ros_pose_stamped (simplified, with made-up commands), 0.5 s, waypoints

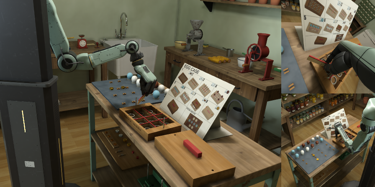R 177 -523 122, 8 15 -99, -46 -87 -17, 0, tips 19 48 148, 22 65 150, 8 54 76, -14 52 68. Base. Camera -1223 -587 674, 93 6 -37, 8 -100 4
pose: {position: {x: 0.1774, y: -0.5230, z: 0.1221}, orientation: {x: -0.968, y: 0.237, z: -0.020, w: 0.081}}
gripper: {position: 0.0000}
thumb: {thumb_x: 0.0192, thumb_y: 0.0476, thumb_z: 0.1477}
index: {index_x: 0.0220, index_y: 0.0652, index_z: 0.1498}
middle: {middle_x: 0.0085, middle_y: 0.0541, middle_z: 0.0756}
ring: {ring_x: -0.0137, ring_y: 0.0521, ring_z: 0.0676}
base: {forward: 0.0000, left: 0.0000, turn_left: 0.000}

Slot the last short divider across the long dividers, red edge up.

pose: {position: {x: 0.1108, y: -0.5302, z: 0.1215}, orientation: {x: -0.860, y: 0.492, z: -0.029, w: 0.131}}
gripper: {position: 0.0002}
thumb: {thumb_x: 0.0204, thumb_y: 0.0597, thumb_z: 0.1435}
index: {index_x: 0.0240, index_y: 0.0531, index_z: 0.1454}
middle: {middle_x: 0.0084, middle_y: 0.0534, middle_z: 0.0761}
ring: {ring_x: -0.0137, ring_y: 0.0513, ring_z: 0.0679}
base: {forward: 0.0002, left: 0.0000, turn_left: 0.000}
